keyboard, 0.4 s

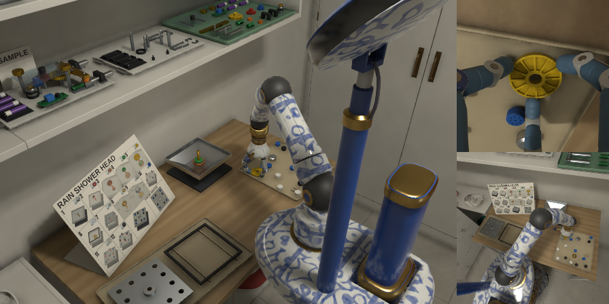R 104 1098 1377, 0 100 0, -47 0 88, 51, tips 0 -30 146, 30 17 146, -30 17 146. Base. Camera 1118, -1 59 81, 100 2 0

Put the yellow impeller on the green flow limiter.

> a27 r52 w2 e1 x15
